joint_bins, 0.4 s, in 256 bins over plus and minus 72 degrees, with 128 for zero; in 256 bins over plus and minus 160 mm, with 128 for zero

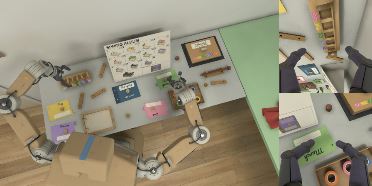R joints 99 52 -84 86 -66 -18 -151, 598 -380 96, 64 1 -77, 1 -100 0, 50, tips 0 -34 146, 0 33 147. L joints 127 41 -117 81 -72 32 -30, 487 315 124, 14 -26 -96, 95 32 5, 94, tips 0 56 146, 0 -54 146. Torso joints 387. Base. Camera 170 -186 1264, 24 3 -97, 15 -99 1

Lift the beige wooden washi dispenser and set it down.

128 128 128 128 128 128 128 103 128 128 128 128 128 128 121 120 126 116 127 127 136 190 128 128 128 128 128 128 128 128 128 128
